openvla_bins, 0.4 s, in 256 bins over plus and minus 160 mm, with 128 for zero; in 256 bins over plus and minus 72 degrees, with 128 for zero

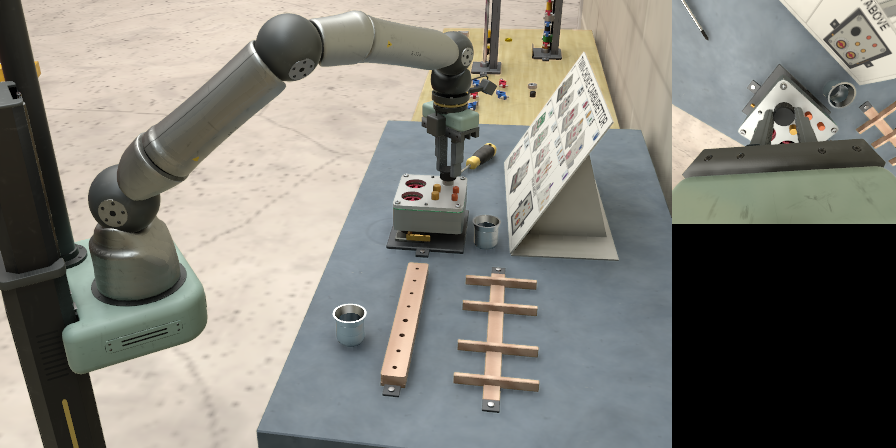R 217 -109 1527, 4 88 46, 57 36 -74, 30. Base. Camera 746, -4 -88 -47

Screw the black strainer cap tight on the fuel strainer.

128 128 128 130 162 147 55 128 128 128
